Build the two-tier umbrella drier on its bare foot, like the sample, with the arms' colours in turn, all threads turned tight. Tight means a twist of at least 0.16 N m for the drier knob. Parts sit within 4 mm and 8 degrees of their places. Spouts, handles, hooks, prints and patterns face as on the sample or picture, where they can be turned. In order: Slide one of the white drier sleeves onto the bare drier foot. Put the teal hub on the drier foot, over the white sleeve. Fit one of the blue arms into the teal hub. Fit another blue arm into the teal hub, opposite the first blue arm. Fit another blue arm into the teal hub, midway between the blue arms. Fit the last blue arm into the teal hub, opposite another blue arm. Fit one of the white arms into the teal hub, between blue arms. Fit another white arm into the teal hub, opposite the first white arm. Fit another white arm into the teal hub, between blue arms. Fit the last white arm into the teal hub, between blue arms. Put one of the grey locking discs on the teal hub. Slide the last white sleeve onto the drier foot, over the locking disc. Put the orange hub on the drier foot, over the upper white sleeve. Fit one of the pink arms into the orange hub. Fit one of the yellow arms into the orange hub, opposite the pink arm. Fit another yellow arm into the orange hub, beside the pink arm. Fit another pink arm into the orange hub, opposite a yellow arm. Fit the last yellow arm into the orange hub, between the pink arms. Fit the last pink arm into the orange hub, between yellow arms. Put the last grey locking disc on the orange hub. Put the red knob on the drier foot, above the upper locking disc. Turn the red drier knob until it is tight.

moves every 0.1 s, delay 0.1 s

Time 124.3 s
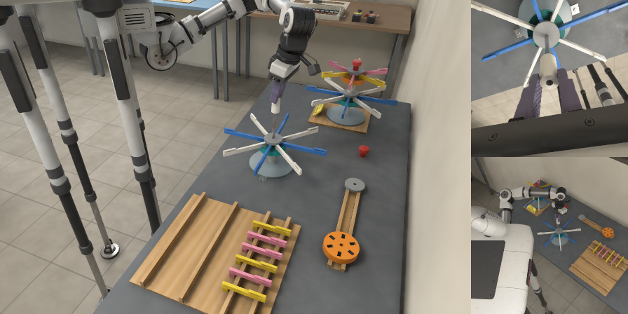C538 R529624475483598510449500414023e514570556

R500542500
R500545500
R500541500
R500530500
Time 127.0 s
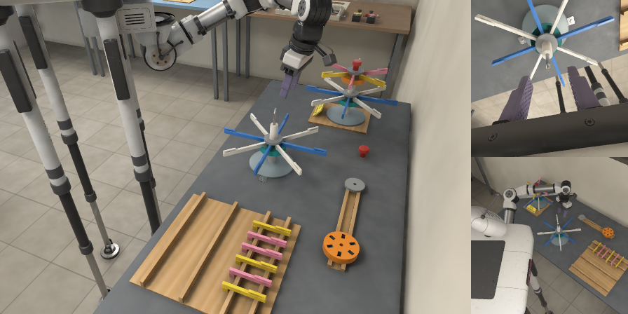C538 R536614468483598509449499414048e516568546

R490526488
R482521502
R480510521
R482501533
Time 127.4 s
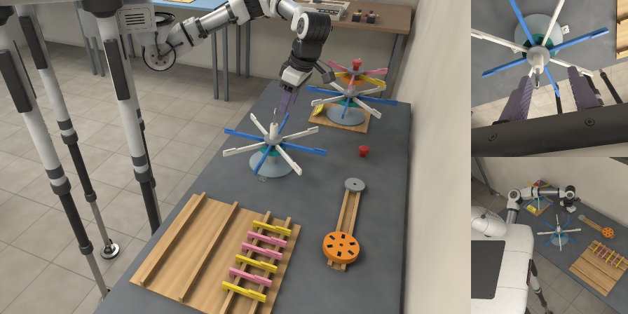C538 R534623462483598510449500414048e518571543

R488495532
R494494523
R498496511
hold
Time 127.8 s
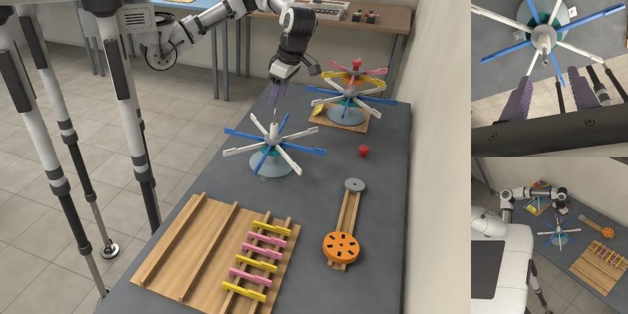C538 R529622474483598509449499414048e514569555

R500500500
hold
hold
B500497500
B499491500
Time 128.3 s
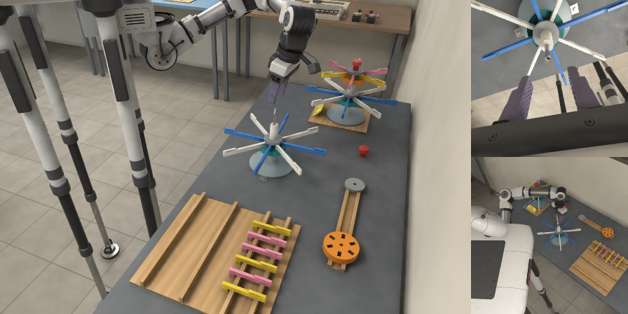C538 R529622475483598510449499414048e514569556

B498482500
B496473499
B495466499
B495463499
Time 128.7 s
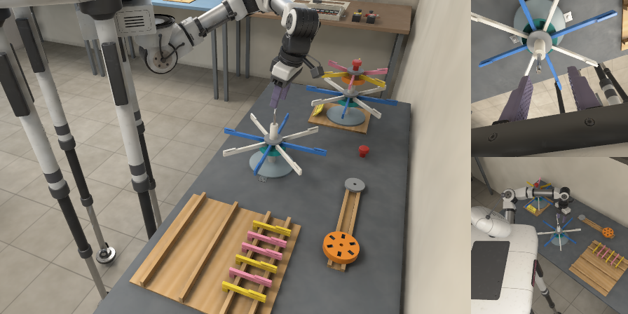C538 R530622467483598509449499414048e515569550

B495462500
B495463500
B496467500
B497475499
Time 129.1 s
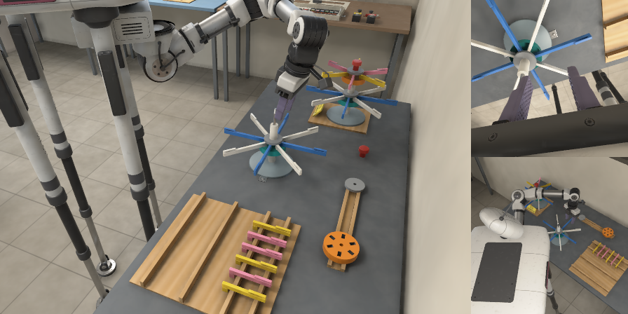C538 R532622452483598510449499414048e517569535

B498484499
hold
hold
hold
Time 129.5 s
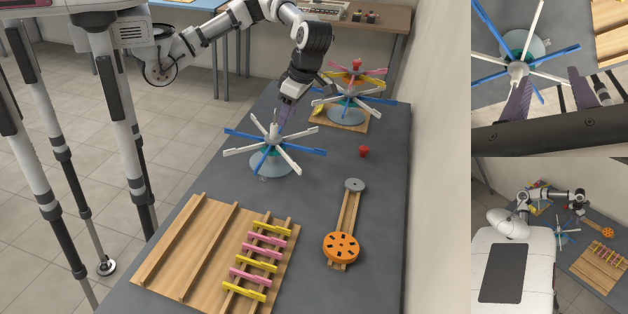C538 R532622445483598510449500414048e518569527

hold
hold
R500501499
R503503495500502499500
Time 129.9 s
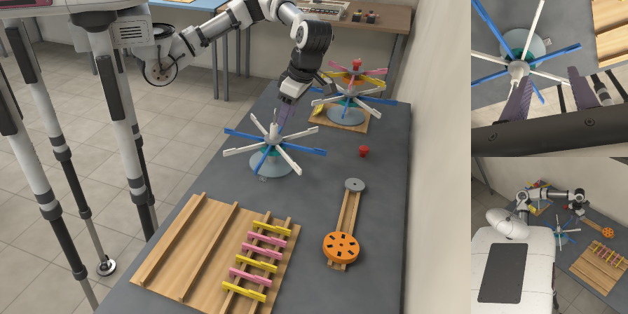C538 R532622446483598510449499414048e518569527

R507507488499504498500
R513515476498509497500
R518522467498513497540
R522528461498517497540
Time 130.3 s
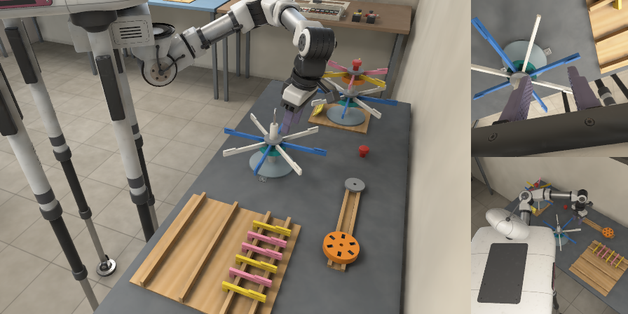C538 R536626439486599509442500419048e520571523

R523530459498519497540
R523531459497520497540
R522532458496520497540
R522532458496520497534
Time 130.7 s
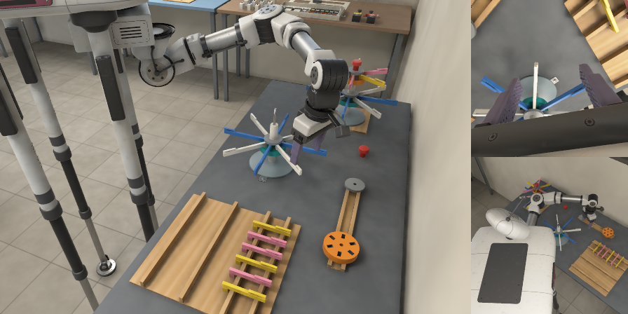C538 R545638423492599509423500437084e526579507

R522533459496519497500
R522533459496519497500
R522534459495519498500
R522534459496518498500
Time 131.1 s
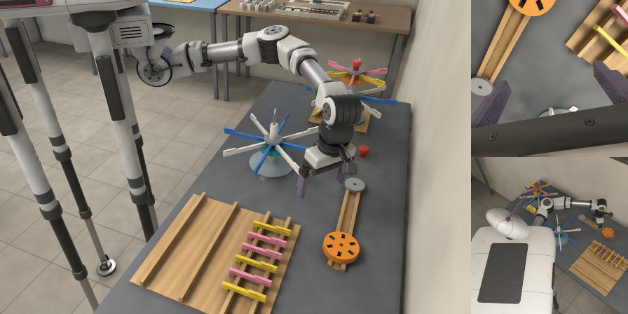C538 R553651406498600506409500459110e528589491

R522534460496517498500
R520534462496515498500
R518533466496513499500
R513527474497509499500
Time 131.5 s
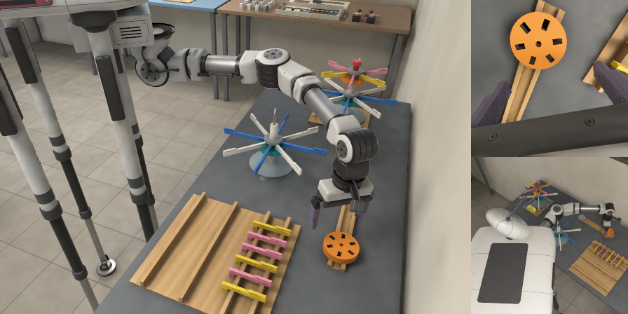C538 R562664391500600501402500481110e526599475

R509518484498506499500
R505509493
R502503498
hold
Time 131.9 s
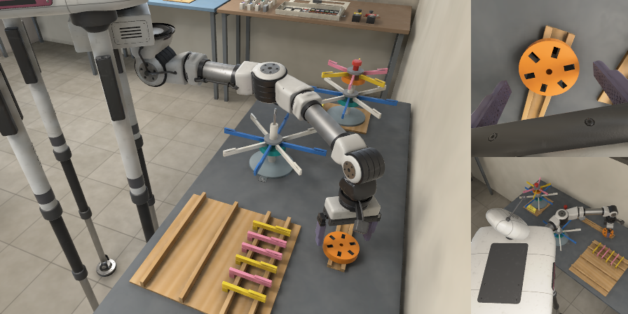C538 R565671385501600499401501488110e523605466

R500500500
hold
hold
hold
R500500501
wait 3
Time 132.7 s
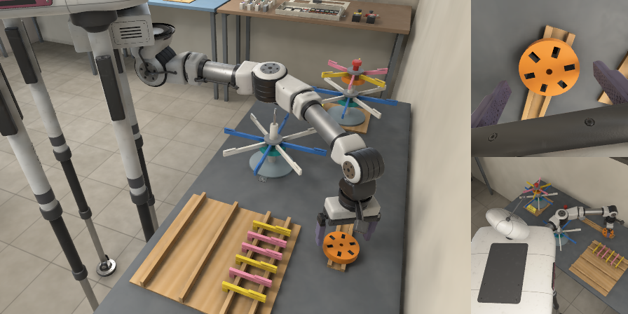C538 R565671385501600499401501488110e523605466

R500504500
R500509500
R500516500
R500519500
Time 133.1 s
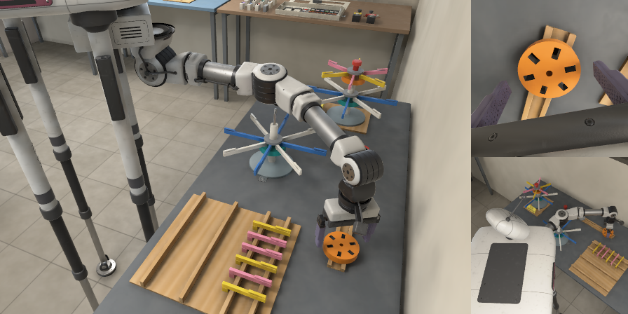C538 R565673385501600499401501488110e523606466

R500517500
R500513500
hold
R500503499
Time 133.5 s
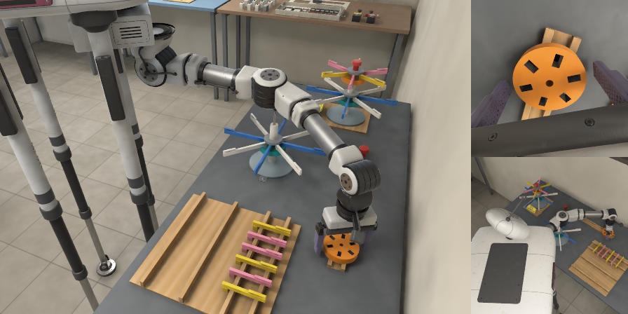C538 R565679385501600499401501488110e523610465

hold
R500500500500500500460
R500500500500500500460
R500500500500500500460
hold
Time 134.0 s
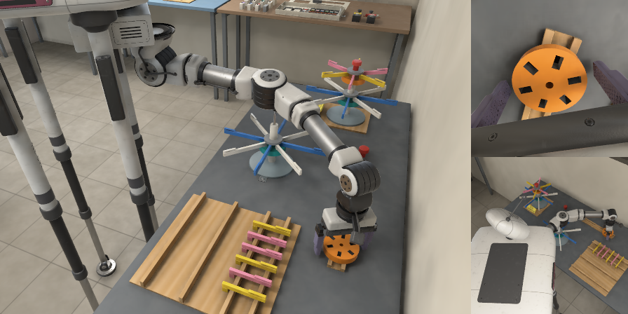C538 R565680385501600499401501488110e523610465

R500500500500500500460
R500500500500500500460
R500500500500500500490
R500500500500500500490
R500500500500500500490
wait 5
R500492500
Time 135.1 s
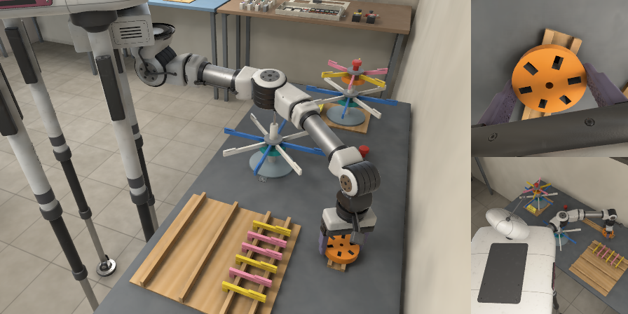C538 R565680385501600499401501488085e523610465

R499484502500499500500
R494476510500494500500
R487473521500489500500
R482469532500486500500
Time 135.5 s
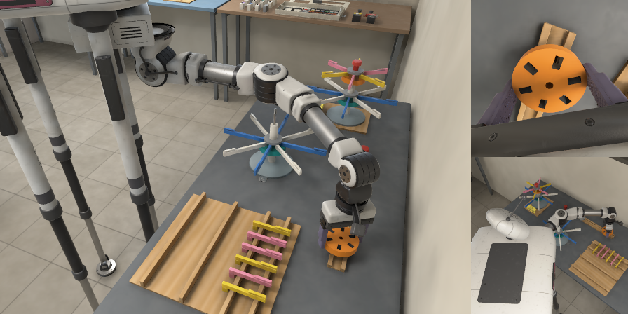C538 R563673387501600499401501483085e524607468

R478468539500485501500
R475469542501485501500
R474469542501484501500
R474470542500483501500
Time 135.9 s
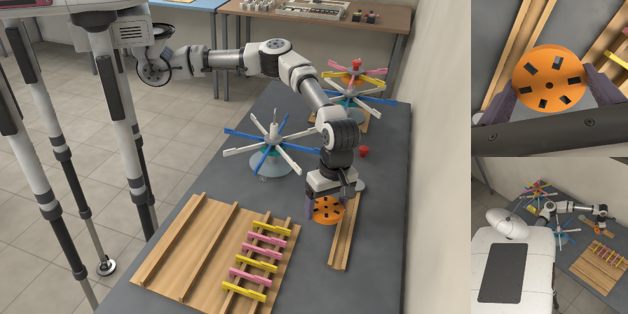C538 R554661403501600499407501463085e529597488

R474470543500482501500
R474470543500482501500
R474470543501481501500
R474471543501480501500
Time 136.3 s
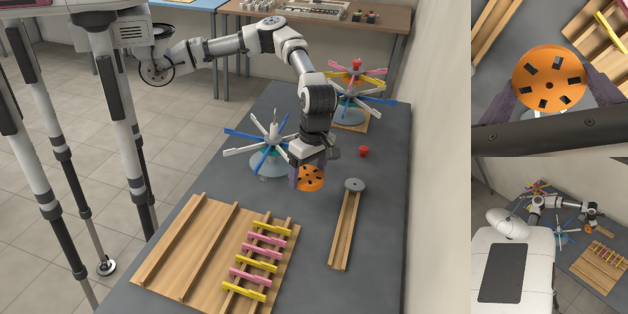C538 R544649420501600499419500442085e528587507

R474470543500480500500
R474470543500481500500
R474471543500483501500e484493543
R475472543500485501500e484500543
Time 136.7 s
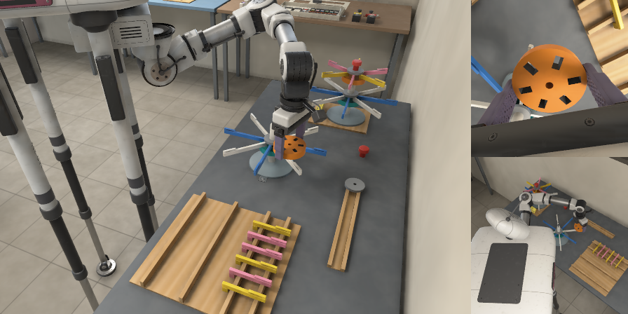C538 R534638437502600499437500422085e522577525

R475474544500486501500e479496543
R475475544501486500500e474488541
R475479542501488501500e472489539
R481487532500490501500e477493531
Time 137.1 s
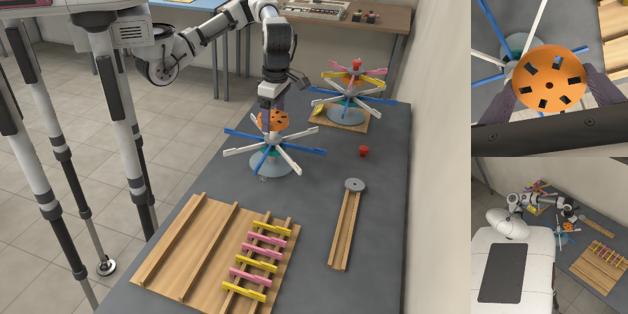C538 R524628455502600499453500411085e513575543

R487494522500493501500e484497521
R493498510
hold
R500500500
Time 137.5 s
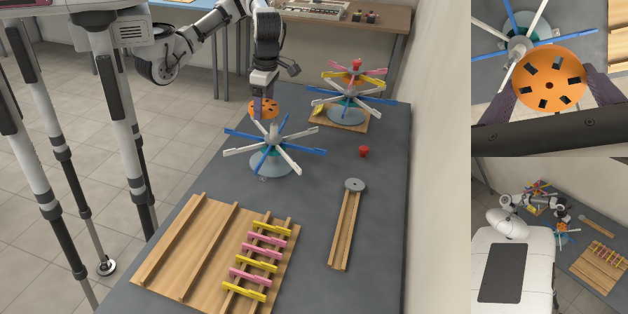C538 R519625462501600500461500408085e506573552

hold
hold
R506501507
R511503514
R517505522
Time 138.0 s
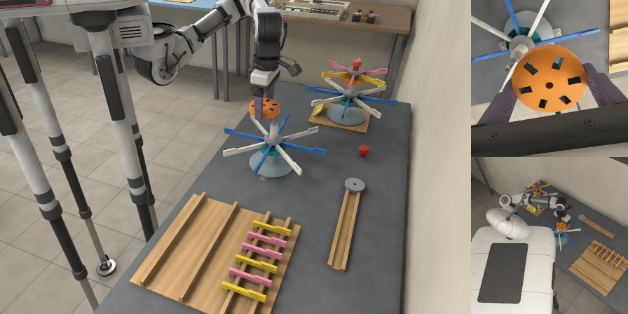C538 R520626464501600500460500408085e506573553

R519506526
R519506524
R515505519
R509504510
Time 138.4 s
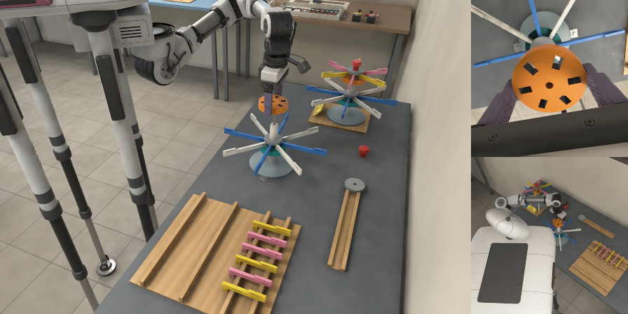C538 R528628473500600499461500408085e502577560

R504504504
R500504500
R499505500
R499507500
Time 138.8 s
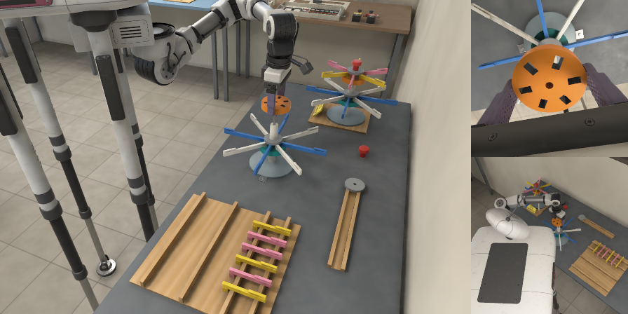C538 R529630475501600500461500408085e501579561

R500507500
R500505500
hold
hold
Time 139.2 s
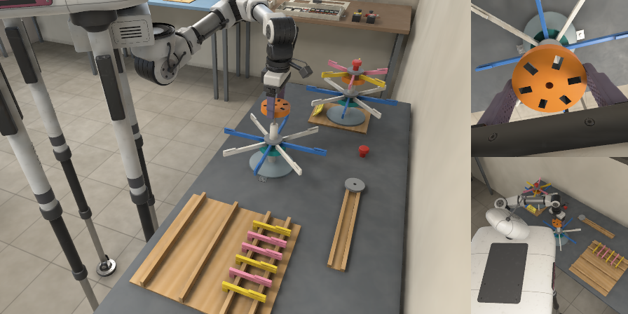C538 R529632475501600500461500408085e502580562

hold
R500507500
R500515500
R500524500
R500528500
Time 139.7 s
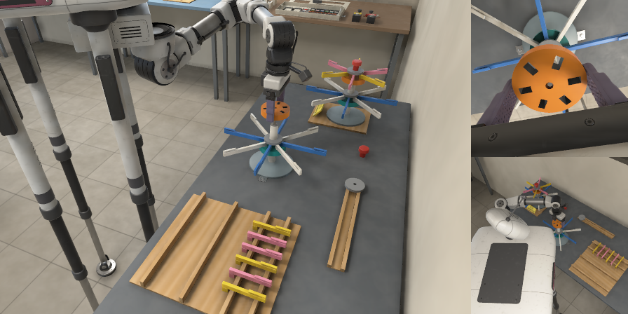C538 R529635475501600500461500408085e502581562

R500534500
R500527500
R499507500
hold
